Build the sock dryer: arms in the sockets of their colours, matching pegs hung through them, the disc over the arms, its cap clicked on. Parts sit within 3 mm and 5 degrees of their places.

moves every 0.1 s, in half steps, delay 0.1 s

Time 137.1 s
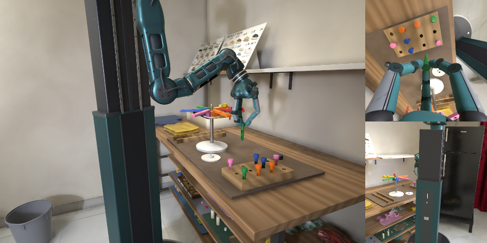C513 R552541448497600497408499538015t500484652i513508652m486508652e481513438

R480426567501476504500
R478430574503474503500t500509496i488493494m512493494
R480438581503474500500t500510496i487493493m513492493
R480448587504474499500
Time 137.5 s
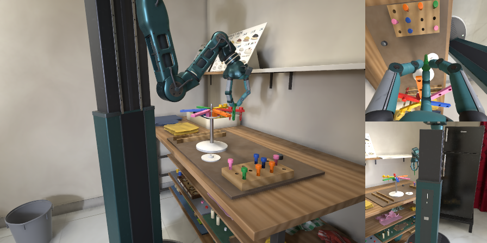C513 R548527462497600498403497523015t500485652i513508652m486508652e487512442

R479458594504474496500
R479466596504476496500
R479474599504478496500t500508496i489494494m511493494
R479482599503478497500i490494495m510494495
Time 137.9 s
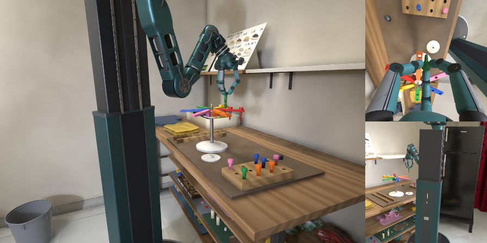C513 R542517485501600500400501502015t500485652i513508652m486508652e492509455

R477486598503478500500t500507496
R476486599501480501500i491495495m509494495
R473490599500480503500m510494495
R470494599500480503500t500509496i488493494m512493494
